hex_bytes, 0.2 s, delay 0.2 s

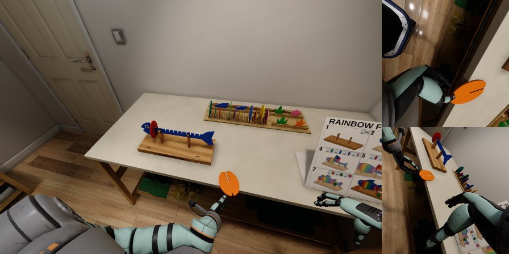R 369 479 127, 0 100 0, -35 0 94, 81, tips 13 -11 103, 18 88 105, 3 89 106. L 100 629 248, 63 6 77, 4 -100 4, 14, tips 12 -26 104, 18 -53 105, 3 -53 105. Base. Head 30 37. Camera 1395, -4 67 74, 100 5 0

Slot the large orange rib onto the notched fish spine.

8008008008008008000008008008008008008008008008008097F8804800800800D25800800800800800800800800800800800800800800
